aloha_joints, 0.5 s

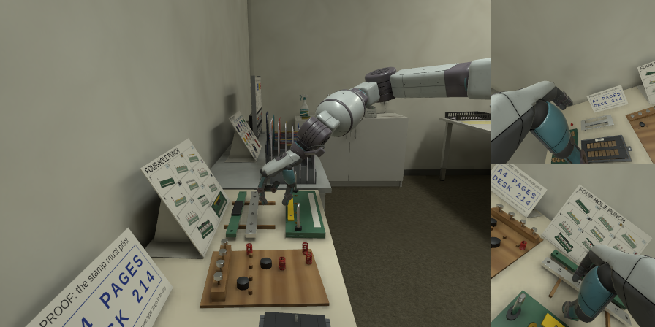R joints 113 74 -105 113 43 -49 65, 712 -404 90, 8 -1 -100, 99 -8 8, 29, tips 21 23 153, 22 91 155, 9 54 93. L joints 136 41 -72 100 76 -103 61, 725 149 589, 0 0 -100, -99 -12 0, 119, tips 22 14 152, 30 -130 154, 6 -130 154. Torso joints 451. Camera 868 541 479, -7 -96 -26, -100 8 -4
[2.380, 0.712, -1.251, 1.738, 1.334, -1.790, 1.061, 1.00, 0.022, 0.014, 0.152, 0.030, -0.130, 0.154, 0.006, -0.130, 0.154, 1.968, 1.289, -1.836, 1.974, 0.748, -0.852, 1.134, 0.24, 0.021, 0.023, 0.153, 0.022, 0.091, 0.155, 0.009, 0.054, 0.093, 0.451]

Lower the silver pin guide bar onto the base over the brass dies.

[2.384, 0.710, -1.250, 1.736, 1.335, -1.792, 1.060, 1.00, 0.022, 0.014, 0.152, 0.030, -0.130, 0.154, 0.006, -0.130, 0.154, 1.995, 1.291, -1.863, 1.871, 0.748, -0.778, 1.119, 0.19, 0.021, 0.027, 0.153, 0.022, 0.086, 0.155, 0.009, 0.054, 0.092, 0.449]
